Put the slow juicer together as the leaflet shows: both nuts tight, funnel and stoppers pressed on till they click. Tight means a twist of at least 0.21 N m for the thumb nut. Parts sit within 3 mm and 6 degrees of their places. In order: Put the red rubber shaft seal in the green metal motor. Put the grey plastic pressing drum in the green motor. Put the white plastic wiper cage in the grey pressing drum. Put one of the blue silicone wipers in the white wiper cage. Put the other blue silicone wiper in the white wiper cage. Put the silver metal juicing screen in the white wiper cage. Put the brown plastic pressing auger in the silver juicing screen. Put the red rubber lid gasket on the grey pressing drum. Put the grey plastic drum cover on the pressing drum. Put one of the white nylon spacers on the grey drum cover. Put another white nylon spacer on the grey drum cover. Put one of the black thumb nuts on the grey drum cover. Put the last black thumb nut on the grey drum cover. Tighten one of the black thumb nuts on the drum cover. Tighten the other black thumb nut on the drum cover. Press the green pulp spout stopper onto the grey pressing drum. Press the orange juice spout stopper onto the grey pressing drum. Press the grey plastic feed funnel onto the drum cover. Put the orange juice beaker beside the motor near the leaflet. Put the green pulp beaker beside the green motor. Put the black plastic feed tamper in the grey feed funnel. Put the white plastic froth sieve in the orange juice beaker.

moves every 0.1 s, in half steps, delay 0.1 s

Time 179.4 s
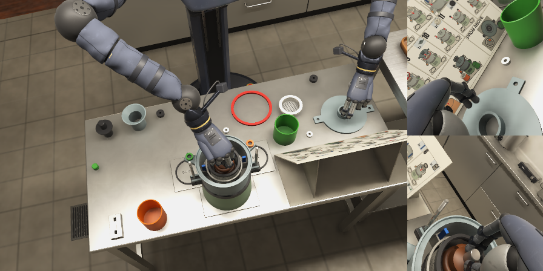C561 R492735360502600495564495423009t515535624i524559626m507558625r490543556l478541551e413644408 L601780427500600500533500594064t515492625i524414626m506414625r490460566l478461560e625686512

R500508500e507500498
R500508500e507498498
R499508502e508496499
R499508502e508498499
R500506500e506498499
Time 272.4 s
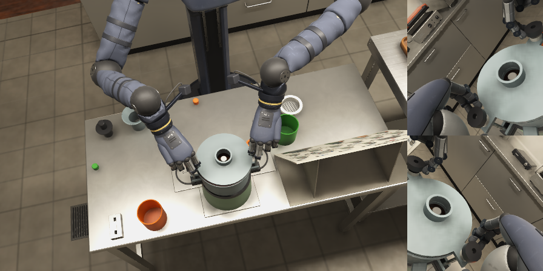C561 R465728356500600500560500420037t515521624i525576625m506570625r490540566l478539560e403717428 L515728367500600500526500597038t515479624i524428625m506424626r490460566l479461559e581675445

R497500475m500501500 L473500486i499505499m500506499
R531500466i498493500m501506502 L490500454i500496501m500507498
R539500482i499498500m501507502 L511500460i500494501m500502499
R526500505 L525502484
R520500520i501501500 L530500498i500497501m500499501
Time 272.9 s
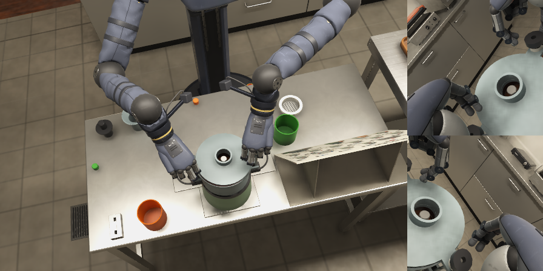C561 R467728350500600500560500420037t513519624i523571626m506571625r490540566l478539560e407715424 L512728361500600501526499596037t519481624i523430625m506429625r490460566l479461559e575676443

R526500522 L534500496t494497500
R532500515t505503500 L537502488t492496500e514494505
R533502510t505505500 L537504485t491494500
R511502529t505506500 L537502511t492491499
R482502546t503506500 L528502542t497493499
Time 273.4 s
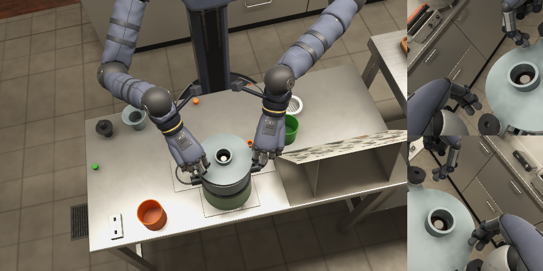C561 R474728355500600499560500420037t516520625i524572626m506572625r490540566l478539560e409717424 L519728360500600500526500597038t513480625i523428626m506428626r490460566l479461559e578675444

R468498528t500501500 L499498540t502499500
R471496495t498499500 L472496519t503502500
R470500474t498498500 L459500507t503502500
R462500471m499495499 L451500508i501506499
R458500480m499494499 L451498518i501508499
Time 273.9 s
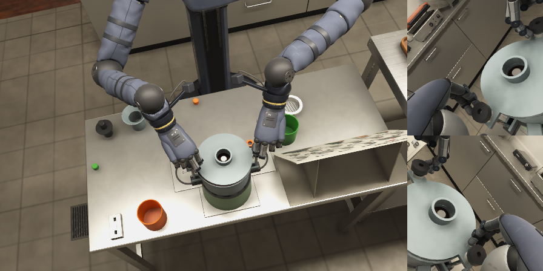C561 R467729357500600500560500420037t515522625i524573626m507576626r490540566l478539560e404717428 L518729366500600500525500597038t514478624i523422626m506428626r490460566l479461559e583675446

R464498485 L458496518i501507498
R500498474i498494499m500499500 L474498488i500502499m501505498
R535498464i498493499m500501500 L494500452i500499500m501506498e461496482
R540502481 L512502459m500502499
R525502507i500501500 L525502484i500498501m500500501
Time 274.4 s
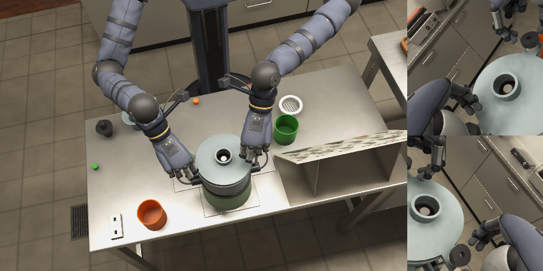C561 R466728350500600500560500420036t515521625i523571625m506572625r490540566l478539560e406715425 L511728362500600500526500596035t515479624i524429625m507428625r490460566l479461559e575675443

R521500522 L530500498m500499501
R526500522t503503500 L535500497
R532500515t504504500 L538502487t493496500
R533502510t505505499 L538502484t492494500
R511502529 L534502511t493491499
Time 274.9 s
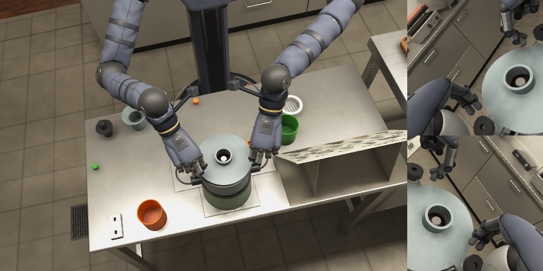C561 R472728355500600499560500420040t513517625i523573625m506572625r490540566l478539560e408717425 L517728361500600500526499597042t517484625i524428626m507428626r490460566l479461559e578675444

R480502545t503507499 L525502542
R468498528t500501500 L499498540t501500500
R470496497t499499500 L472496519t503502500
R471500475 L459500507
R462500471m499494498 L453502509i501506499e479494488
